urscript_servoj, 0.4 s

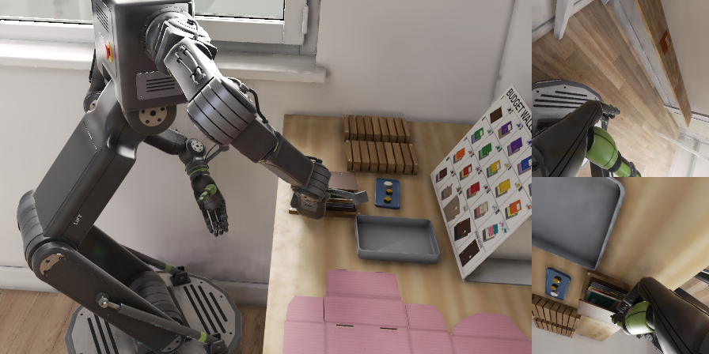R joints 68 99 -114 113 -29 27 -94, 326 -344 844, 63 77 -10, -17 0 -99, 0, tips 15 39 125, 17 51 125, 7 45 63, -10 43 56, -22 42 51. L joints -19 8 -19 81 67 -59 32, 175 -23 607, -40 -91 -8, -52 16 84, 96, tips 15 12 123, 21 -106 124, 4 -106 125, -13 -107 122, -28 -104 102. Torso joints 411. Base. Camera -338 -1427 1616, 37 78 -51, 91 -41 3
servoj([1.1826, 1.7344, -1.9842, 1.9665, -0.5142, 0.4762, -1.6371]) # right
rq_move(255) # right
set_thumb([0.015, 0.039, 0.125]) # right
set_index([0.017, 0.051, 0.125]) # right
set_middle([0.007, 0.045, 0.063]) # right
set_ring([-0.010, 0.043, 0.056]) # right
set_little([-0.022, 0.042, 0.051]) # right
servoj([-0.3275, 0.1460, -0.3286, 1.4059, 1.1741, -1.0252, 0.5637]) # left
rq_move(0) # left
set_thumb([0.015, 0.012, 0.123]) # left
set_index([0.021, -0.106, 0.124]) # left
set_middle([0.004, -0.106, 0.125]) # left
set_ring([-0.013, -0.107, 0.122]) # left
set_little([-0.028, -0.104, 0.102]) # left
set_torso([0.411])
set_base([0.000, 0.000, 0.0000])

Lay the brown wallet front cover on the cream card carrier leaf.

servoj([1.1859, 1.7255, -1.9980, 1.9579, -0.4970, 0.4705, -1.6578]) # right
set_thumb([0.019, 0.056, 0.119]) # right
set_index([0.019, 0.042, 0.122]) # right
set_middle([0.007, 0.044, 0.063]) # right
set_little([-0.021, 0.041, 0.052]) # right
